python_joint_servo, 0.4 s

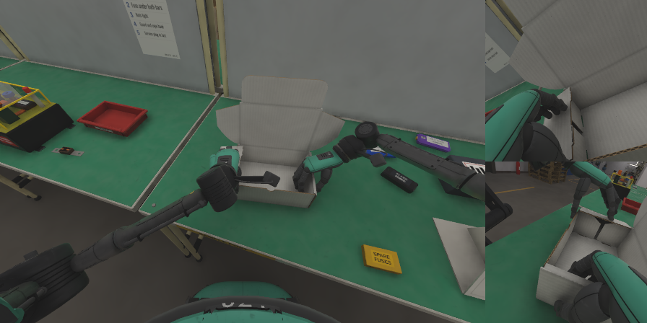R joints 53 55 -66 84 118 -75 -63, 403 -200 34, -38 14 -92, 13 99 10, 17, tips 15 32 124, 21 64 126, 4 66 125, -13 64 122, -28 63 109. L joints 28 28 -58 124 -10 -85 67, 436 23 83, 26 -8 -96, -97 -6 -25, 90, tips 15 7 124, 21 -98 126, 4 -100 125, -13 -100 122, -28 -98 106. Torso joints 279. Base. Head 0 46. Camera 115 2 529, 63 0 -77, 0 -100 0
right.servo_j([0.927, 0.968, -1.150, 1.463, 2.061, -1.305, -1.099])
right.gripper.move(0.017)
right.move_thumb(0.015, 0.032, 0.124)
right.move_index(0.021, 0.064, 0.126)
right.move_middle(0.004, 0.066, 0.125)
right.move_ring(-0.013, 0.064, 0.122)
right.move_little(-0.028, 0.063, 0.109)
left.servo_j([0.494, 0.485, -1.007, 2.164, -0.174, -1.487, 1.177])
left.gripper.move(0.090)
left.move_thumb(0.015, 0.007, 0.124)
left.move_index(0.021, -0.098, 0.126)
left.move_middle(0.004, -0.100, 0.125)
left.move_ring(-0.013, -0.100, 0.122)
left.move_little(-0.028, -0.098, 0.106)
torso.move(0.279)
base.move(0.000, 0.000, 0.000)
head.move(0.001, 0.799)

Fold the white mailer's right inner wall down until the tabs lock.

right.servo_j([0.925, 0.965, -1.150, 1.451, 2.062, -1.309, -1.106])
right.gripper.move(0.000)
right.move_thumb(0.019, 0.065, 0.109)
right.move_index(0.020, 0.045, 0.119)
right.move_middle(0.004, 0.057, 0.121)
right.move_ring(-0.013, 0.061, 0.121)
right.move_little(-0.027, 0.060, 0.108)
left.servo_j([0.494, 0.472, -1.002, 2.120, -0.107, -1.493, 1.156])
left.gripper.move(0.075)
left.move_thumb(0.017, 0.001, 0.125)
left.move_index(0.022, -0.089, 0.128)
left.move_middle(0.004, -0.078, 0.126)
left.move_ring(-0.013, -0.100, 0.121)
left.move_little(-0.028, -0.100, 0.105)
head.move(0.003, 0.799)
